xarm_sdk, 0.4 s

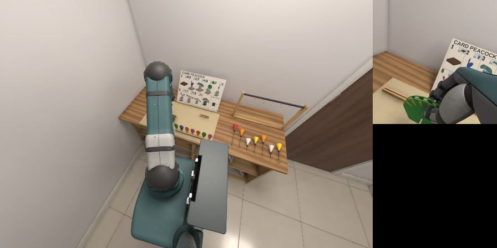R 266 -614 978, 39 -11 -92, -19 -98 3, 4, tips 15 34 124, 22 53 125, 4 53 125. Base. Head -78 54. Camera -46 102 1717, 12 -57 -81, -98 -21 0
arm.set_servo_cartesian([265.8, -613.9, 977.8, 177.9, -23.6, -10.3])
arm.set_gripper_position(39)
arm.move_thumb(15.2, 33.7, 123.7)
arm.move_index(21.7, 52.7, 124.8)
arm.move_middle(4.1, 53.3, 124.5)
base.move(0.0, 0.0, 0.0)
head.move(-77.8, 54.4)

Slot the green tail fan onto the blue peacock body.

arm.set_servo_cartesian([250.6, -600.1, 959.9, 179.7, -20.8, -10.1])
arm.set_gripper_position(0)
arm.move_thumb(16.1, 44.5, 120.5)
arm.move_index(20.8, 45.1, 121.7)
arm.move_middle(4.3, 48.9, 122.2)
base.move(0.4, 0.0, 0.0)
